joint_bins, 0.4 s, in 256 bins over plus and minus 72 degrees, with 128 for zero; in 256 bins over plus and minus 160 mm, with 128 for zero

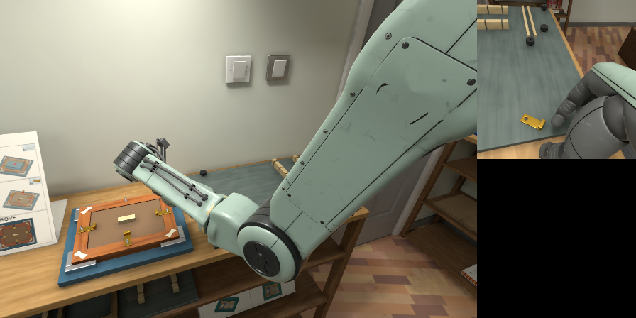R joints -22 13 82 -34 -113 156, 535 28 65, 39 -20 -90, -67 -73 -13, 13, tips 19 33 149, 20 79 151, 8 52 89, -13 48 80. Torso joints 819. Base. Camera 6 258 588, 71 -48 -52, -53 -85 5

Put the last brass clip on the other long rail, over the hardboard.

130 128 126 127 128 127 29 128 128 128 128 128 128 128 128 128 128 128 128 128 128 128 128
